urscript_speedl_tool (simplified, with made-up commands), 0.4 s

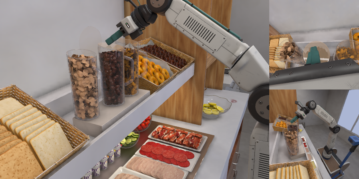R -90 149 876, -78 57 25, 30 0 95, 0. Camera 437, -1 36 93, 100 2 0

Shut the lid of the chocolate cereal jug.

speedl(in_tool([0.013, -0.009, -0.029, 0.05, -0.01, -0.03]), a=5)
rq_move(252)
